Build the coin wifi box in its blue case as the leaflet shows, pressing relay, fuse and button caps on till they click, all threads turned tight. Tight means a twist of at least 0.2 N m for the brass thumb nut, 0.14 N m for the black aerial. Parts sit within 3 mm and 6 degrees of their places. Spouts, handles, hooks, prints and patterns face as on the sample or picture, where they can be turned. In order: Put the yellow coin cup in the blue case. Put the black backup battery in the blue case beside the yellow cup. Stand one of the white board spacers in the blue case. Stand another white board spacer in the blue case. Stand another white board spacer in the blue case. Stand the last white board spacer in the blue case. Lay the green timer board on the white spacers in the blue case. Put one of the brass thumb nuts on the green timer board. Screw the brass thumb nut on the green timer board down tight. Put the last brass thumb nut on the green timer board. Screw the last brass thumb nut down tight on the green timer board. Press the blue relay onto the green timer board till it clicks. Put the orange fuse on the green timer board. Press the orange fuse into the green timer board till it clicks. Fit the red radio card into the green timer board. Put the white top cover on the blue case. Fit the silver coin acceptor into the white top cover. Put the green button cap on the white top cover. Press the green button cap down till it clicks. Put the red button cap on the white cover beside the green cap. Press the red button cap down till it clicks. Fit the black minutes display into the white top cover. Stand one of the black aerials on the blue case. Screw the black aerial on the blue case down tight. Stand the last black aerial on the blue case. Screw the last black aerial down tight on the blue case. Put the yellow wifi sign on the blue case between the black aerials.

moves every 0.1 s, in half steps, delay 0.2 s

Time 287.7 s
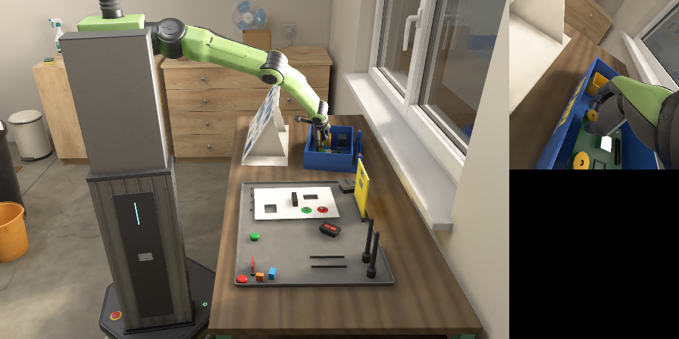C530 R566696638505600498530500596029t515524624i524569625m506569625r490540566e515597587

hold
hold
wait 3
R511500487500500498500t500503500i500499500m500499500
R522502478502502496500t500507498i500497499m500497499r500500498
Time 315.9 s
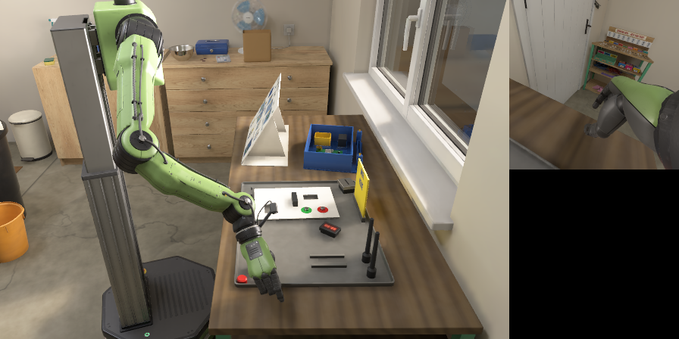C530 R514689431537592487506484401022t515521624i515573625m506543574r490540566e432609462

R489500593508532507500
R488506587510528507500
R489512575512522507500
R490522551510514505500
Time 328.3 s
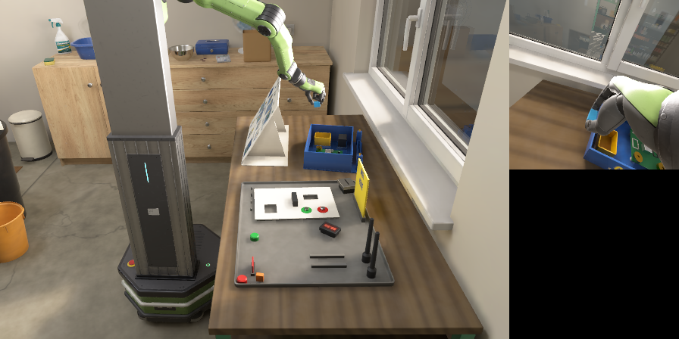C530 R569664679519594529597486482011t515528624i515564625m506544563r490543555e515567629

B500500457
B500500476
R499498503
R498498505
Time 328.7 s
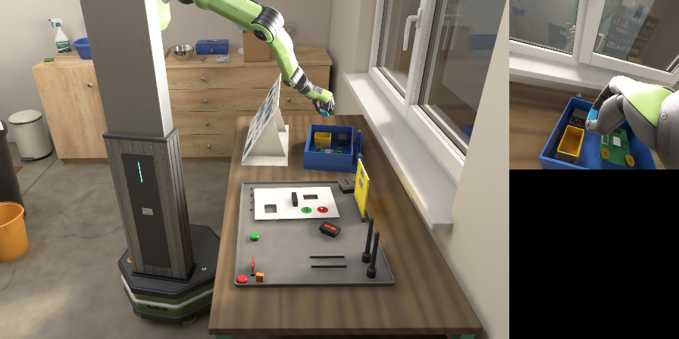C530 R573664654522594526594487468011t515528624i515564625m506544563r490543555e512567611

R498500505
hold
hold
hold
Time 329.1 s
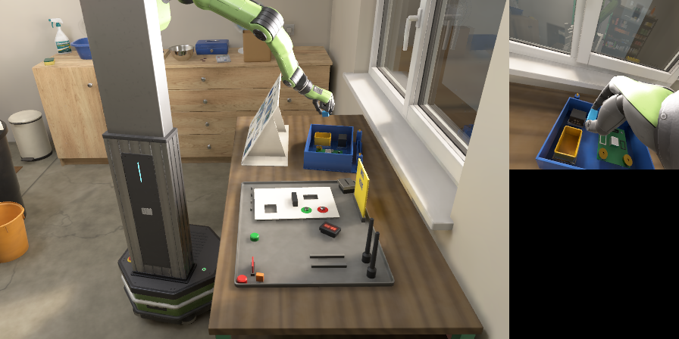C530 R573664654523594526594487468011t515528624i515564625m506544563r490543555e511567609

hold
hold
R504504485499496503500
R508506470499494507500
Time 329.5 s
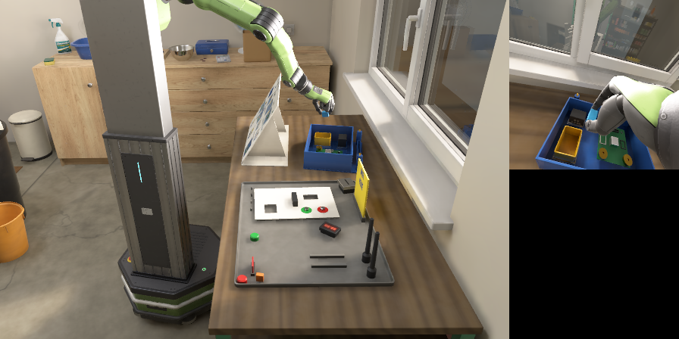C530 R573664654523594526594487468011t515528624i515564625m506544563r490543555e511567609

R511508453498492510500
R512508446497490512500
R513506443497490512500
R510502446497492512500
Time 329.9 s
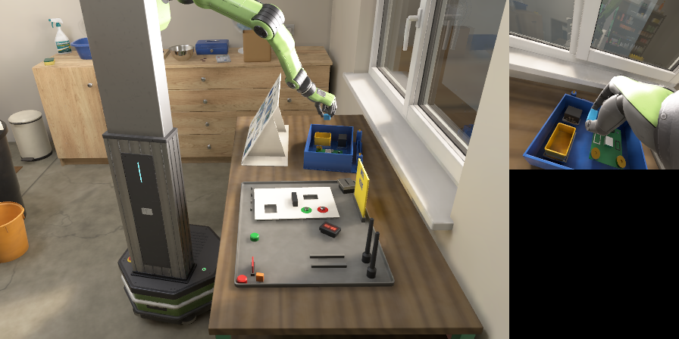C530 R575665647516595526596491472011t515528624i515564625m506544563r490543555e512565609

R507498454498496510500
R506496466497496508500
R503496483
R499498494
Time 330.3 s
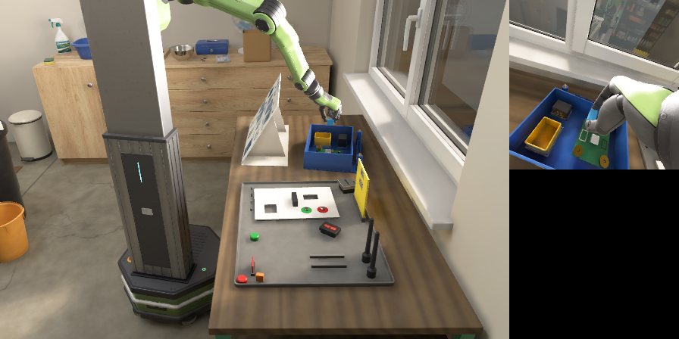C530 R576666636507596526597499477011t515528624i515564625m506544563r490543555e513560608

hold
hold
hold
hold
hold
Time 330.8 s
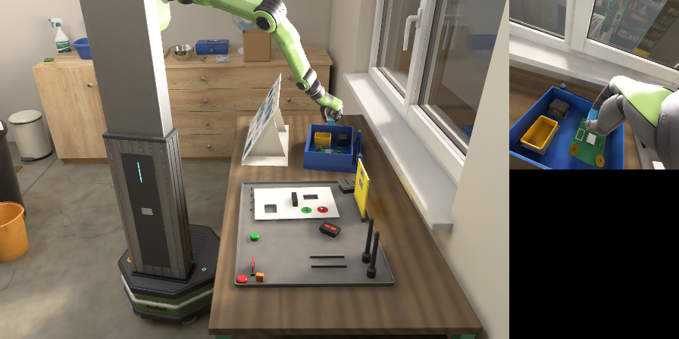C530 R577666635506597525598500478011t515528624i515564625m506544563r490543555e514559608

R499500503t500512497m500501500
hold
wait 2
R500504500
R500514500e500514500
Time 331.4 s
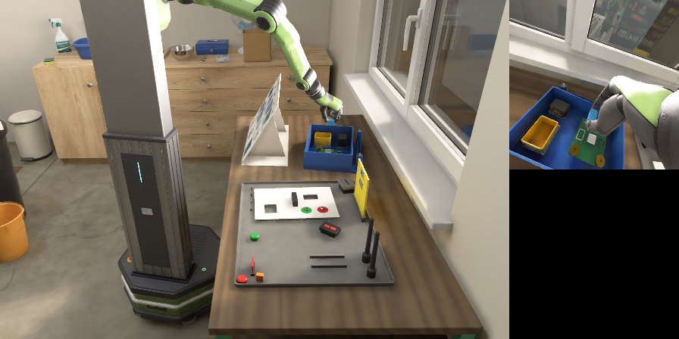C530 R577666635506597525598500478011t514528624i515564625m506545563r490543555e514559608

R499530498e504526503
R501544502e500544500
R501554502t502512497i501490497e492560493
R500556500e491562491
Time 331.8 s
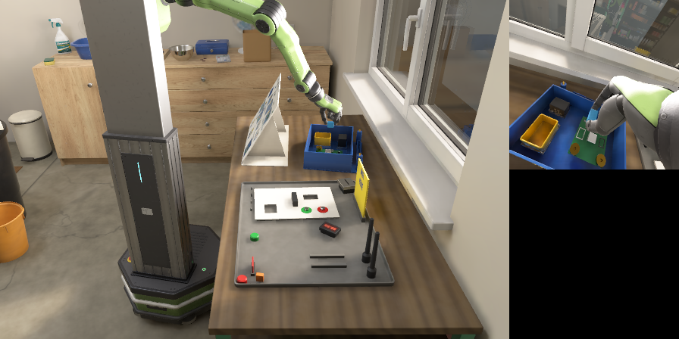C530 R576669635506597525598500478011t514528624i515564625m506545563r490543555e514562608

R500554500e492560493
R501548502e496552497
R501546502e499548498
R501546502e500546500
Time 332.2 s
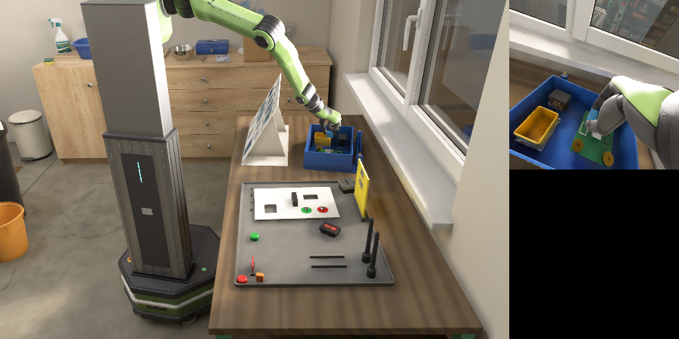C530 R576680635506597525598499479011t515528624i515564625m506545563r490543555e512575607

R500544500e503542501
R500534500e511526510
R500518500e511510508
hold
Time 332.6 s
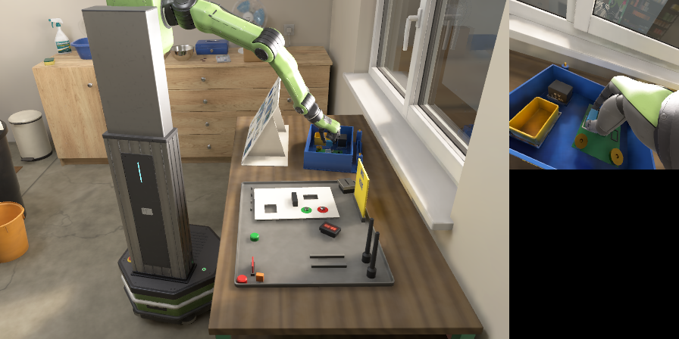C530 R576690635506597525598499479011t515528624i515564625m506545563r490543555e513584607

hold
hold
R498500501
hold
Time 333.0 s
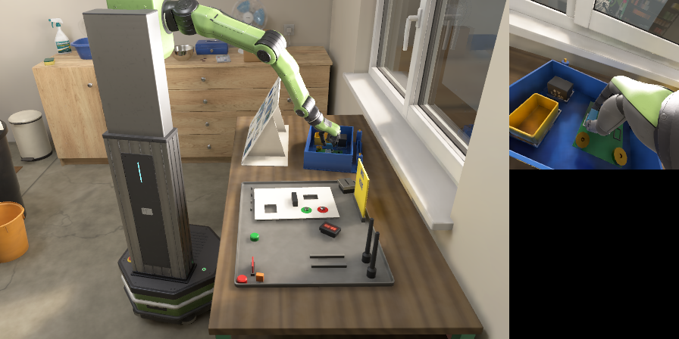C530 R577692635506597525598500478011t515528624i515564625m506545563r490543555e514586608

hold
hold
hold
R502502499504498503500
R502504499507496505500
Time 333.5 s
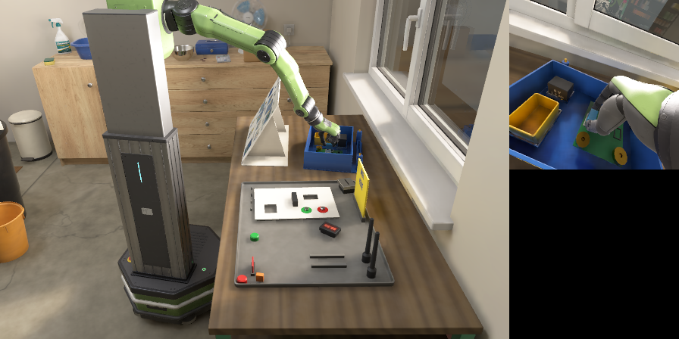C530 R576692635506597525598500478011t515528624i515564625m506545563r490543555e514586608

R504504498508496507500
R504504498508496507500
R504504498508494507500
R502504499507494505500
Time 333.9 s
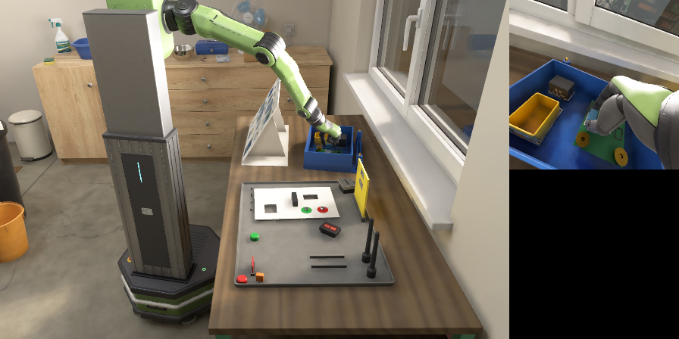C530 R577693635501596529598505481011t515528624i515564625m506545563r490543555e513587608

R500506500505498502500
R498508501
R499504498
R500500496500500500500
